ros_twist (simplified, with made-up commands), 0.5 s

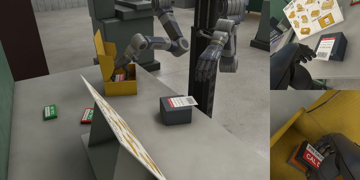R 495 -197 852, -13 -13 -98, 68 -73 1, 55, tips 15 16 124, 21 86 125, 4 87 126, -13 80 120, -28 85 109. L 422 252 952, 17 0 -99, -99 0 -17, 74, tips 15 -2 125, 21 -92 126, 4 -92 125, -13 -92 121, -27 -93 108. Base. Camera 1299 652 1380, -65 -60 -46, -66 75 -6

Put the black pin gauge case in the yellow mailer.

right_twist: {linear: {x: 0.000, y: 0.000, z: 0.000}, angular: {x: 0.00, y: 0.00, z: 0.00}}
right_gripper: {position: 0.067}
right_thumb: {thumb_x: 0.000, thumb_y: -0.016, thumb_z: 0.000}
right_index: {index_x: 0.000, index_y: 0.005, index_z: 0.000}
right_middle: {middle_x: 0.000, middle_y: 0.005, middle_z: 0.000}
right_ring: {ring_x: 0.000, ring_y: 0.015, ring_z: 0.002}
right_little: {little_x: 0.000, little_y: 0.005, little_z: 0.000}
left_twist: {linear: {x: 0.000, y: 0.000, z: 0.000}, angular: {x: 0.00, y: 0.00, z: 0.00}}
left_gripper: {position: 0.074}
left_thumb: {thumb_x: 0.000, thumb_y: 0.000, thumb_z: 0.000}
left_index: {index_x: 0.000, index_y: 0.000, index_z: 0.000}
left_middle: {middle_x: 0.000, middle_y: 0.000, middle_z: 0.000}
left_ring: {ring_x: 0.000, ring_y: 0.000, ring_z: 0.000}
left_little: {little_x: 0.000, little_y: 0.000, little_z: 0.000}
cmd_vel: {linear: {x: 0.000, y: 0.000}, angular: {z: 0.000}}
